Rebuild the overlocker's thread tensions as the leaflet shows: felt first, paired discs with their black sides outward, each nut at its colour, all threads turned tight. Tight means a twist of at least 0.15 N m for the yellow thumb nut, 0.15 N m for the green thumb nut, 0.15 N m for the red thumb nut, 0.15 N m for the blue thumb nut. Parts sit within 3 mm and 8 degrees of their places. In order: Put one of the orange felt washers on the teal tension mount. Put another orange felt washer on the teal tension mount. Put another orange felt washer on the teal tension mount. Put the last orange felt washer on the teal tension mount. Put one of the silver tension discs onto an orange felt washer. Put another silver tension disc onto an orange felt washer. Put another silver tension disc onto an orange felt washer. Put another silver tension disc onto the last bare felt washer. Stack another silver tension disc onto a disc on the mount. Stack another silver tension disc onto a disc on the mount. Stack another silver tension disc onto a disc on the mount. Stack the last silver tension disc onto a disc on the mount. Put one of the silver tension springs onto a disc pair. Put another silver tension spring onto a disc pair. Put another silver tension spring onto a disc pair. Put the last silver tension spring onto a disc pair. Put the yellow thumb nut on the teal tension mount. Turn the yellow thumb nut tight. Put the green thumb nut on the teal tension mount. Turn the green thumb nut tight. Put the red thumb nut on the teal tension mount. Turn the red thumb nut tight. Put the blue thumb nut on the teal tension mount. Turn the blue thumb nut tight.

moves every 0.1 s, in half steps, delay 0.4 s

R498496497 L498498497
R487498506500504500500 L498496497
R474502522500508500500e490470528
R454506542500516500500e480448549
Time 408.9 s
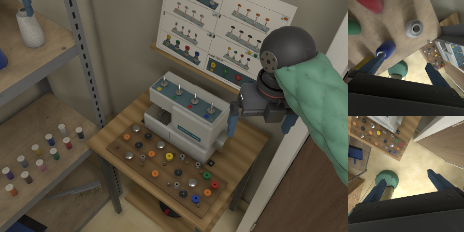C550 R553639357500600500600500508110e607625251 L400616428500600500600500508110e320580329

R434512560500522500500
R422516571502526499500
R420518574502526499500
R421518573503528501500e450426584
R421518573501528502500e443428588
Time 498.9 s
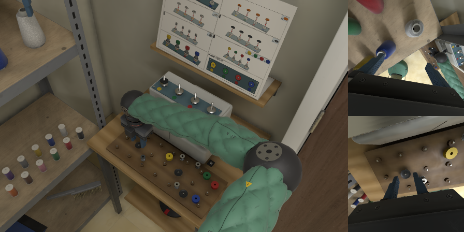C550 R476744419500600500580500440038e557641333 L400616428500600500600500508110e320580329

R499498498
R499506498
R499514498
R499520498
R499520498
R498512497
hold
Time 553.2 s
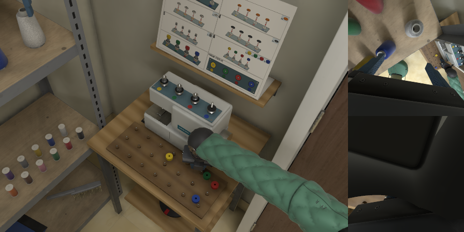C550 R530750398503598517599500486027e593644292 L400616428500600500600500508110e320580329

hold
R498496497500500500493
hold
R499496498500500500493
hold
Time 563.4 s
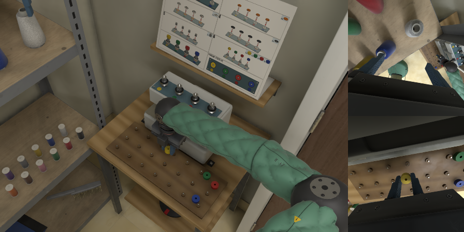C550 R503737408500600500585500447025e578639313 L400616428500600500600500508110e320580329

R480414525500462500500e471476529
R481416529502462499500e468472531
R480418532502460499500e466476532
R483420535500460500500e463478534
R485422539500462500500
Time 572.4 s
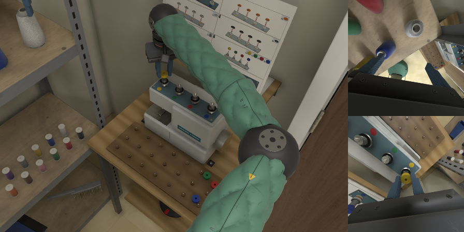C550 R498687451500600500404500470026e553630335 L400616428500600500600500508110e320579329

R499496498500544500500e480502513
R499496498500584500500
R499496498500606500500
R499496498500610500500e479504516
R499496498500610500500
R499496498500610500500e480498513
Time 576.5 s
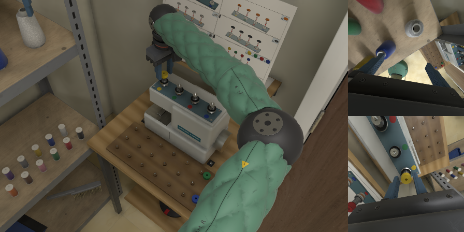C550 R498688451500600500425500434035e550617335 L400616428500600500600500508110e320579329

R498496497502396499500e483522518
R499498498502390499500
R499496498502390499500e484520515
R499498496500392500500
R498494497500390500500
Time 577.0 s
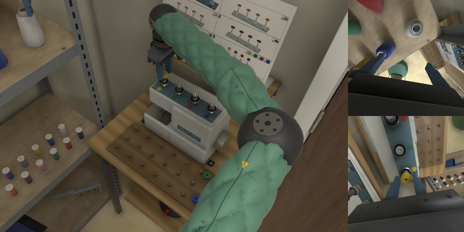C550 R498687451500600500447500415032e551617335 L400616428500600500600500508110e320579329

R498496497500390500500e482520517
R498496497500392500500
R496496498502390499500
R499498498502392499500e482520517
R499496498500390500500
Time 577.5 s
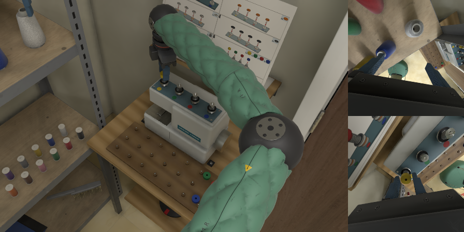C550 R498688451500600500541500409032e552621334 L400616428500600500600500508110e320579329

R498492497500392500500
R498496497502390499500e484520515
R498498497501392497500
R498496497499394498500
R498498497500392500500e480520518
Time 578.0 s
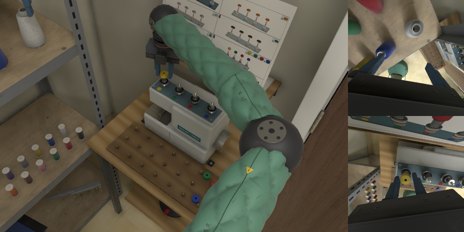C550 R498688451500600500599501483032e552622334 L400616428500600500600500508110e320579329

R499496498500390500500
R499494498502390499500e483514514
R498496497502390499500
R498496497500390500500e481516515
R498498497500394500500
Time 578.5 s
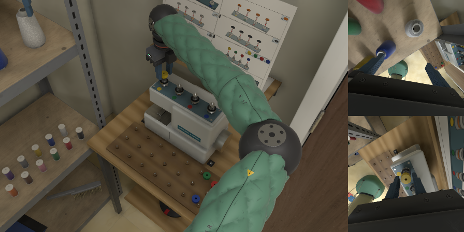C550 R498688451500600500569500572032e553625335 L400616428500600500600500508110e320579329

R499494498500390500500e481516515
R499496498500392500500
R498494497500392500500e481516515
R498498497502390499500
R499494498502390499500e481512515
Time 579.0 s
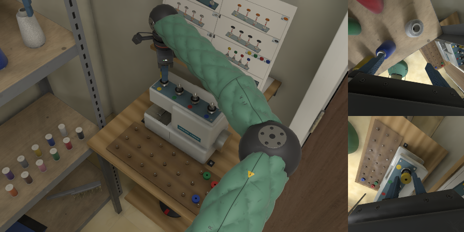C550 R498688451500600500478500598032e553627335 L400616428500600500600500508110e320579329

R498496497500390500500
R498496497500390500500e481514515
R498498497500400500500
R499496498500436500500
R499496498500474500500
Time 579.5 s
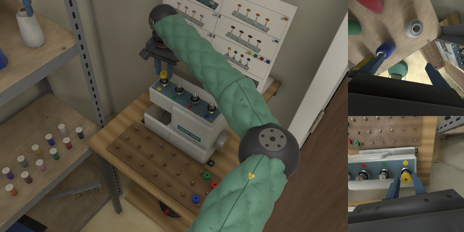C550 R498688451500600500407500537032e553629335 L400616428500600500600500508110e320579329

hold
R498494497
hold
hold
R499496498500500500493
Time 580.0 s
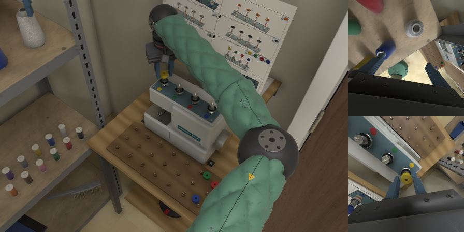C550 R498688451500600499405500470032e553630335 L400616428500600500600500508110e320579329

hold
hold
R498496497502500499492
hold
hold
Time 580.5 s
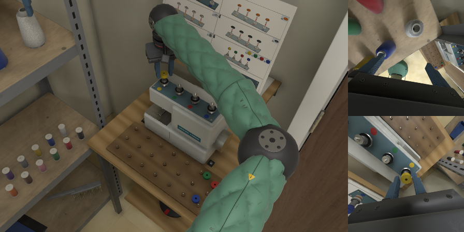C550 R498688451500600499405500470032e553630335 L400616428500600500600500508110e320579329

R499496496500524500504e479502516
R499496496500564500500
R498496497500596500500e479506516
R498496497500608500500
R498496497500610500500e478502517
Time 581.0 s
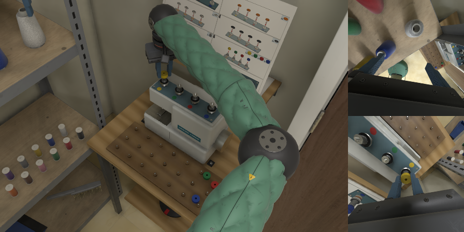C550 R498688451500600500404500471025e553630335 L400616428500600500600500508110e320579329

R498496497500610500500
R498496497500608500500e478502517
R498496497498608501500
R498496497498610501500e478500514
R498496497500608500500
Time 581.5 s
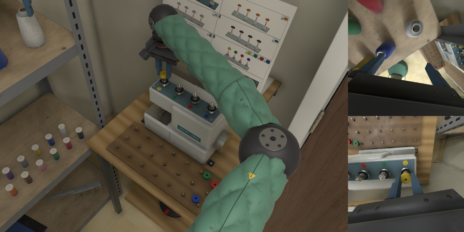C550 R498688451500600500411500546025e553629335 L400616428500600500600500508110e320579329

R499496498500610500500
R499496498500608500500e478502517
R499496498500610500500
R499496498500610500500
R499496498500608500500e480502513
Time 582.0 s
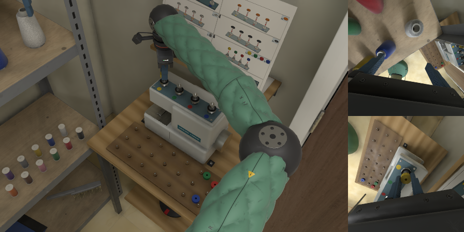C550 R498688451500600500488500599025e553627335 L400616428500600500600500508110e320579329

R499496498500612500500
R499496498500610500500e476500518
R499496498500608500500
R499496498500608500500e478500514
R499496498500606500500
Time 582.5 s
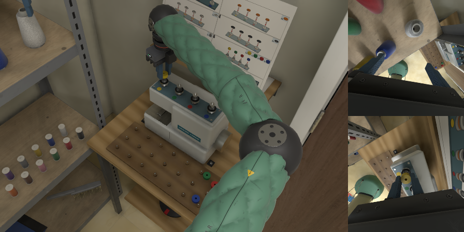C550 R498688451500600500582500558025e553625335 L400616428500600500600500508110e320579329

R499496498500610500500e478500514
R499496498500610500500
R499496498500608500500e478500514
R499496498500610500500
R499496498500608500500e477498515
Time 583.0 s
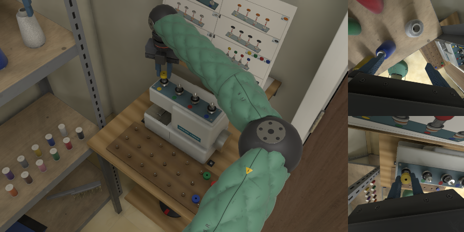C550 R498688451500600500594500465025e552623335 L400616428500600500600500508110e320579329

R499496498500610500500
R499496498500610500500e477498515
R501496497500610500500
R501496497500608500500
R501496497500608500500e478498514
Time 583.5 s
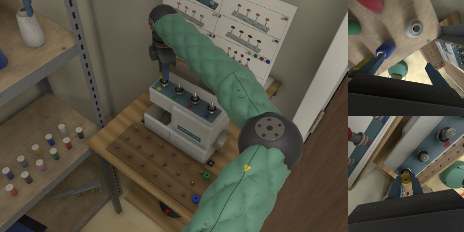C550 R498688451500600500524500403025e551620335 L400616428500600500600500508110e320579329

R499496498500584500500
R499496498499544498500
hold
hold
hold
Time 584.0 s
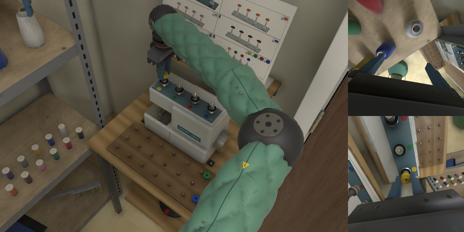C550 R498688451500600500434500425024e551617334 L400616428500600500600500508110e320579329

R501496497500498500510
R501496497500498500508
hold
hold
R498494497502476499500
R496494498502436499500
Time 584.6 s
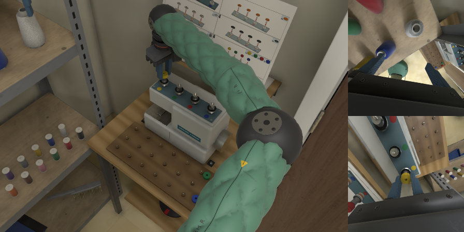C550 R498688451500600499426500433024e550616335 L400616428500600500600500508110e320579329

R496496498500404500500e482522517
R498498497500394500500
R498496497500392500500e484522515
R499496496500392500500
R499494498500392500500e484522515
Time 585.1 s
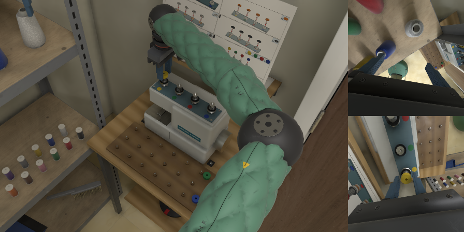C550 R498688451500600500448500414032e551617334 L400616428500600500600500508110e320579329

R499496498500390500500
R498496497500390500500e482520517
R498498497500390500500
R498494497502392499500e482516517
R498496497502392499500
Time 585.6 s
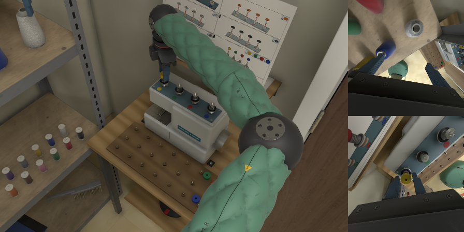C550 R498688451500600500542500409032e551620335 L400616428500600500600500508110e320579329

R499494498500390500500
R498498497500390500500e480522520
R498498497500392500500
R498496497502392499500e482516517
R498496497500392500500
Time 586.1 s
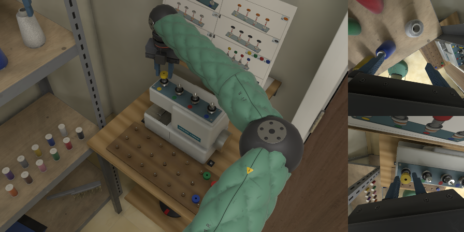C550 R498688451500600501599500484032e552622334 L400616428500600500600500508110e320579329

R498494497500392500500e479516519
R499496498502392499500
R497496499502390499500e481516515
R498496497500392500500
R498496497500392500500e479516519
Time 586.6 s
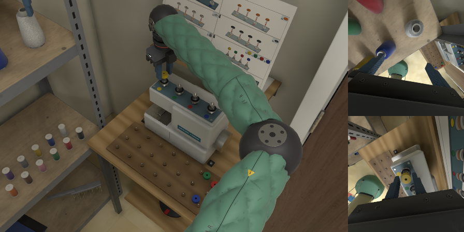C550 R498688451499600500569501573032e553625335 L400616428500600500600500508110e320579329

R499498496500390500500
R499494498502390499500e481514515
R499496498502394499500
R498494497502392499500e483514514
R498496497500390500500
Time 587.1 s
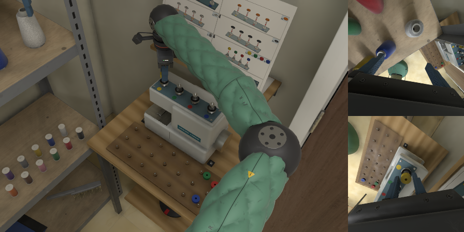C550 R498688451499600500477500597032e553627335 L400616428500600500600500508110e320579329

R499496498500390500500e479514516
R499498498500390500500
R498496497500392500500e481514515
R498496497500416500500
R498496497500456500500
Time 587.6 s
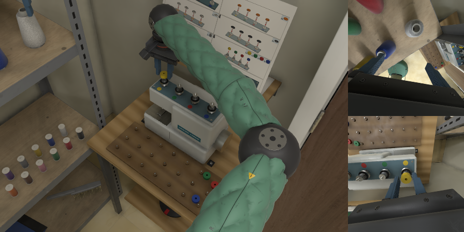C550 R498688451500600500407500536032e553629335 L400616428500600500600500508110e320579329

hold
hold
R499494498502500499493
hold
R498496497500500500493
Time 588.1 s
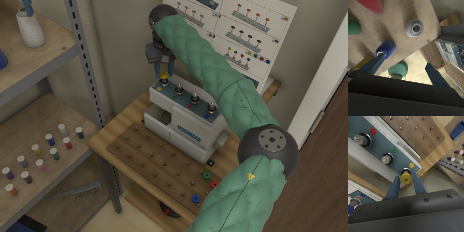C550 R498688451500600499405500469032e553630335 L400616428500600500600500508110e320579329

hold
R499496498500508500493
R499496498500544500500e480504513
R499496498500584500500
R499496498500604500500e480502513
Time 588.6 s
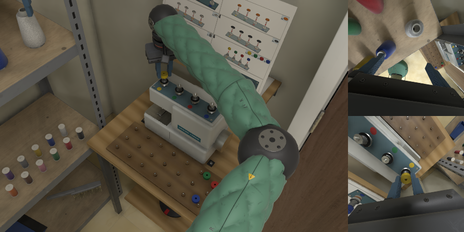C550 R498688451500600500405500469025e553630335 L400616428500600500600500508110e320579329

R499496498500610500500
R498496497500612500500
R498496497500608500500e479504516
R498496497500608500500
R498496497500610500500e482504512
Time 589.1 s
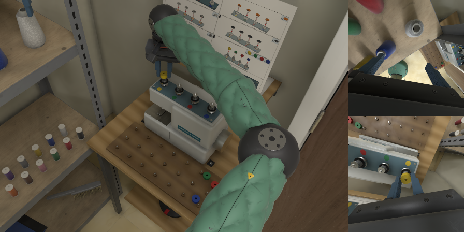C550 R498688451500600500404500527025e553629335 L400616428500600500600500508110e320579329

R499496498500610500500
R499496498500608500500e480500513
R499496498500608500500
R499496498500608500500e480500513
R499496498500610500500
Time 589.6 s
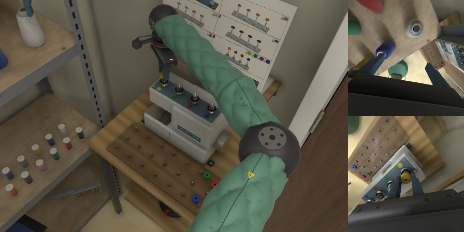C550 R498688451500600500470500595025e553628335 L400616428500600500600500508110e320579329

R499496498500608500500e480502513
R499496498500610500500
R499496498500608500500e478500514
R499496498500608500500
R499496498500610500500e480502513
